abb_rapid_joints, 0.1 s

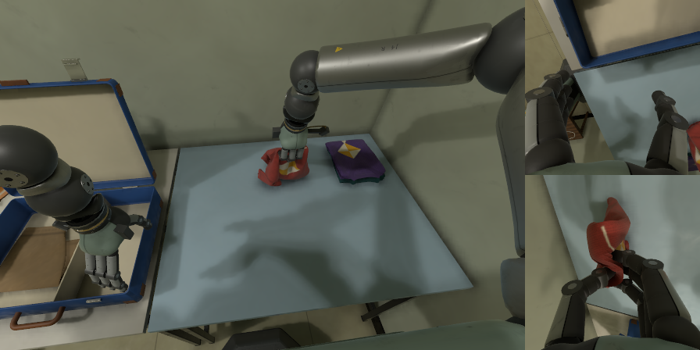R joints 112 26 -119 94 -62 0 -22, 640 -151 945, 32 -1 -95, -95 0 -32, 0, tips 0 -4 141, 23 3 144, 0 14 147, -23 1 142. L joints 120 59 -121 138 -76 6 -31, 369 266 931, 0 0 -100, 95 -30 0, 122, tips 0 71 145, 23 -69 147, 0 -69 147, -23 -69 147. Torso joints 707. Base. Head -7 49. Camera 133 -8 1431, 65 -8 -75, -12 -99 0
T_ROB_R: MoveAbsJ [111.7,26.2,-119.4,94.5,-62.3,0.3,-22.3], vmax, fine, tool0;
T_ROB_R: g_MoveTo 0.1;
T_ROB_R: Set_thumb [0.0,-3.9,140.8];
T_ROB_R: Set_index [23.0,3.3,143.5];
T_ROB_R: Set_middle [0.0,13.9,147.1];
T_ROB_R: Set_ring [-23.0,1.0,142.1];
T_ROB_L: MoveAbsJ [119.6,58.5,-120.9,138.5,-75.5,5.9,-31.0], vmax, fine, tool0;
T_ROB_L: g_MoveTo 122.4;
T_ROB_L: Set_thumb [0.0,70.7,145.1];
T_ROB_L: Set_index [23.0,-69.1,147.1];
T_ROB_L: Set_middle [0.0,-69.4,146.9];
T_ROB_L: Set_ring [-23.0,-69.2,146.7];
Set_torso [707.2];
Set_base [0.0,0.0,0.0];
Set_head [-6.9,48.7];

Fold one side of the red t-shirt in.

T_ROB_R: g_MoveTo 0.0;
T_ROB_R: Set_thumb [0.0,9.3,133.1];
T_ROB_R: Set_index [23.0,-1.1,141.2];
T_ROB_R: Set_middle [0.0,-2.4,140.8];
T_ROB_R: Set_ring [-23.0,-0.4,141.5];
T_ROB_L: g_MoveTo 122.9;
T_ROB_L: Set_thumb [0.0,70.8,145.1];
T_ROB_L: Set_index [23.0,-68.3,147.1];
T_ROB_L: Set_middle [0.0,-68.6,147.0];
T_ROB_L: Set_ring [-23.0,-68.5,146.8];
Set_base [0.2,-0.2,0.0];
Set_head [-6.8,48.7];
